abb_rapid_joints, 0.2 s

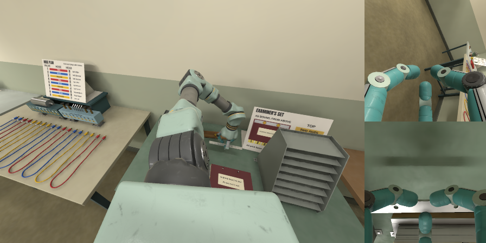R joints -22 91 -124 97 -70 -65 51, -209 -578 103, 0 2 -100, -76 65 1, 22, tips 0 -19 131, 15 7 132, -19 11 133. L joints -6 49 -32 129 -11 -61 -93, 462 286 162, 94 0 -34, 34 0 94, 17, tips 0 17 147, 14 -9 147, -15 -8 147. Torso joints 483. Base. Head -86 42. Camera 27 -85 726, 5 -74 -67, -100 -7 0
T_ROB_R: MoveAbsJ [-21.6,91.4,-123.6,97.5,-70.1,-65.1,51.0], vmax, fine, tool0;
T_ROB_R: g_MoveTo 22.0;
T_ROB_R: Set_thumb [0.0,-19.1,131.3];
T_ROB_R: Set_index [14.7,6.5,131.5];
T_ROB_R: Set_middle [-18.9,11.1,132.9];
T_ROB_L: MoveAbsJ [-6.0,49.1,-31.6,129.1,-10.7,-60.8,-92.8], vmax, fine, tool0;
T_ROB_L: g_MoveTo 17.4;
T_ROB_L: Set_thumb [0.0,16.8,146.7];
T_ROB_L: Set_index [14.2,-8.6,146.6];
T_ROB_L: Set_middle [-14.6,-8.2,146.6];
Set_torso [483.4];
Set_base [0.0,0.0,0.0];
Set_head [-85.9,41.9];

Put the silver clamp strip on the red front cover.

T_ROB_R: MoveAbsJ [-23.6,89.0,-125.1,108.7,-58.6,-71.8,37.9], vmax, fine, tool0;
T_ROB_R: g_MoveTo 7.2;
T_ROB_R: Set_thumb [0.0,-18.6,131.5];
T_ROB_R: Set_index [12.6,7.4,131.0];
T_ROB_R: Set_middle [-14.9,8.9,130.8];
T_ROB_L: g_MoveTo 17.0;
T_ROB_L: Set_thumb [0.0,17.2,146.1];
T_ROB_L: Set_index [14.1,-8.6,146.9];
T_ROB_L: Set_middle [-14.7,-8.2,146.6];
Set_base [0.1,0.0,0.0];
